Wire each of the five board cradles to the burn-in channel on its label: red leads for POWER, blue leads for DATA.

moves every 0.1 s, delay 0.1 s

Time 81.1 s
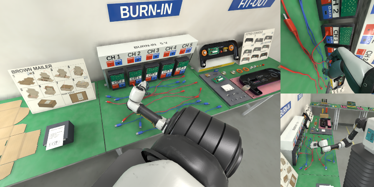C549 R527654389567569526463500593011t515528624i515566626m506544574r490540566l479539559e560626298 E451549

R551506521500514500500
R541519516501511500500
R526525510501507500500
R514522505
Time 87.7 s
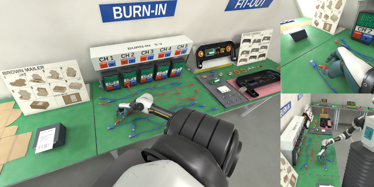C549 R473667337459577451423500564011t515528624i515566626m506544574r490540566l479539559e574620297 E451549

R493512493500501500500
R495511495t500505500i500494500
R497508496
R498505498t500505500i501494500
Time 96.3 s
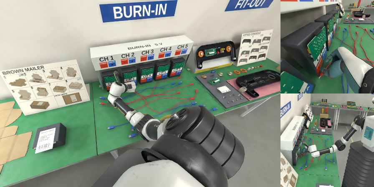C549 R484666409480577561595500532012t515527624i515566626m507543574r490540566l478539559e514627305 E451549

R500508502
R500505500t500501500
R500502499
hold
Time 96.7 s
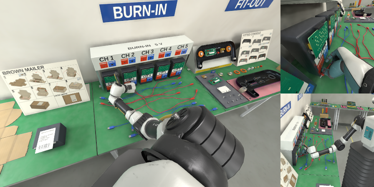C549 R484669410479577561595500532011t516529624i515566626m507543574r490540566l478539559e513626306 E451549

hold
R500500499
hold
Rt498499501
Rt497499501
R501500498
R501501496
R502501494
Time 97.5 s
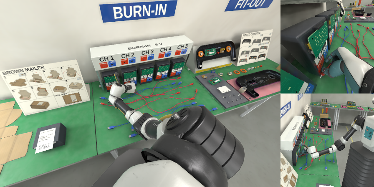C549 R484669410479576561595500532010t517529625i515566626m507543574r490540566l478539559e513626306 E451549

R503501491t496498500
R504500488
R505500485t495498499
R505501485t495499499
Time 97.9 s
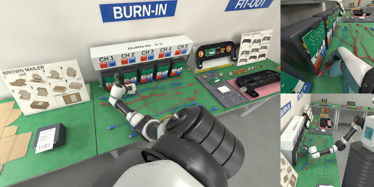C549 R485669407479577561595500532012t514527625i515566626m507543574r490540566l478539559e516628303 E451549

R504499488t499500500
R502498491t502501500
hold
hold
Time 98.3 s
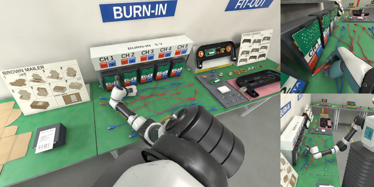C549 R487670403480577561595500532012t514528624i515566626m507543574r490540566l478539559e518630300 E451549

R500498499501500500500
hold
hold
R499495499
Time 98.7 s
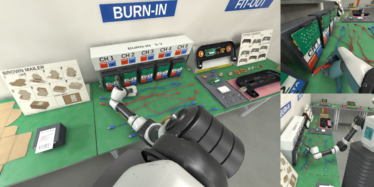C549 R487670403480576561595500532012t515528624i515566626m507543574r490540566l478539559e518630300 E451549

R499492499500499500500
R500493499500497500500
R501496499500495500500
R502497499500490500500
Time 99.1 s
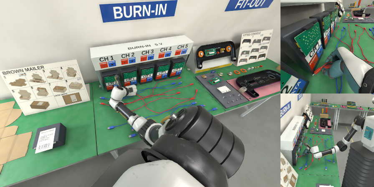C549 R486668403478576560594500535012t515528624i515566626m507543574r490540566l478539559e519630300 E451549

R502497499500485500500
R503497500500479500500
R502497500500475500500
R502496500501473500500
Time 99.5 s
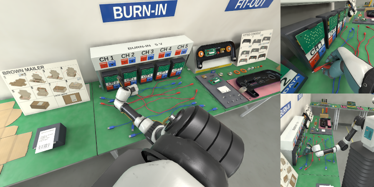C549 R487668403463577552581500558012t515528624i515566626m507543574r490540566l478539559e530632298 E451549

R502496500501472500500
R502496500500472500500
R501496500500472500500
R501497501500472500500
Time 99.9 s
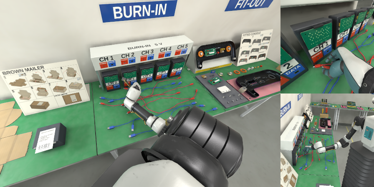C549 R486667403446577535554500584012t515528624i515566626m507543574r490540566l478539559e545630299 E451549

R501497501500472500500
R500496501500472500500
R500496501500473500500
R500497501500475500500
